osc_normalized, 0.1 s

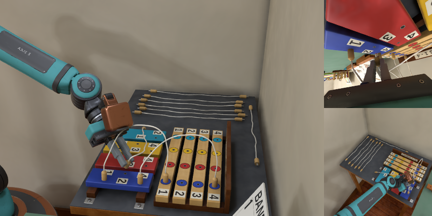R 396 -496 82, 15 -77 -62, 98 18 0, 13. Base. Camera 45 -1278 642, 46 78 -43, 86 -51 0

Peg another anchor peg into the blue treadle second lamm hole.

[-0.002, -0.001, 0.001, 0.000, 0.000, 0.000, 1.00, 0.000, 0.000, 0.000]
